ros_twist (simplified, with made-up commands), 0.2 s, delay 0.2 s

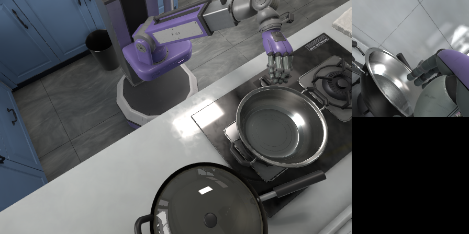R 636 158 978, 46 -27 -85, 79 -31 52, 60, tips 15 10 122, 21 85 123, 4 85 123, -13 85 120, -27 86 105. Camera 814 -334 1574, -36 21 -91, 56 83 -3

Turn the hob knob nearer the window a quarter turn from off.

twist: {linear: {x: -0.073, y: 0.091, z: -0.054}, angular: {x: 0.39, y: 0.60, z: -0.03}}
gripper: {position: 0.060}
thumb: {thumb_x: 0.000, thumb_y: 0.000, thumb_z: 0.000}
index: {index_x: 0.000, index_y: 0.000, index_z: 0.000}
middle: {middle_x: 0.000, middle_y: 0.000, middle_z: 0.000}
ring: {ring_x: 0.000, ring_y: 0.000, ring_z: 0.000}
little: {little_x: 0.000, little_y: 0.000, little_z: 0.000}
